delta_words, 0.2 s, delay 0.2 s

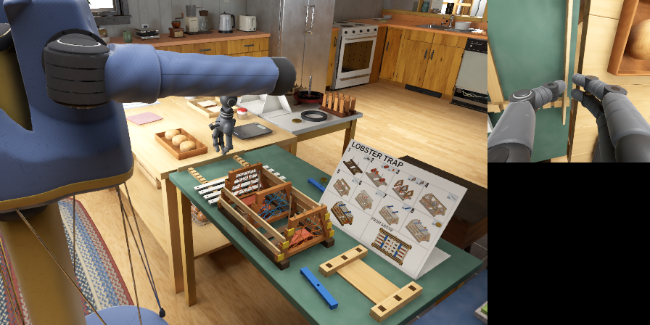R -90 730 1576, -12 98 17, -54 -21 81, 9, tips 0 -16 177, 15 15 178, -15 15 178. Camera 1575, 1 45 89, 100 -1 0

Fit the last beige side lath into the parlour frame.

R right 1 down 5 near 1t500500500i500500500m500500500
